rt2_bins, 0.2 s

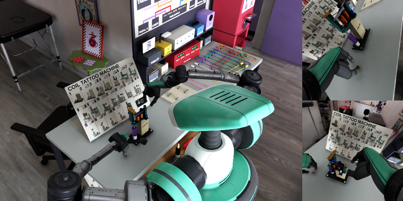R 462 -168 1092, 3 44 -90, 100 0 4, 14, tips 15 26 125, 15 67 125, 7 43 74, -10 40 66, -21 39 60. L 422 39 942, 3 -3 -100, -72 69 -4, 11, tips 15 -28 124, 15 -65 126, 7 -43 74, -10 -41 66, -21 -39 60. Base. Camera -223 566 1950, 51 -56 -65, -74 -67 0

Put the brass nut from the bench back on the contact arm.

0 128 128 128 128 128 128 219 128 128 128 128 128 128 128 128 128 128 128 128 128 128 128 128 128 125 128 128 128 226 128 128 128 128 128 128 128 128 128 128 128 128 128 128 128 128 128 128
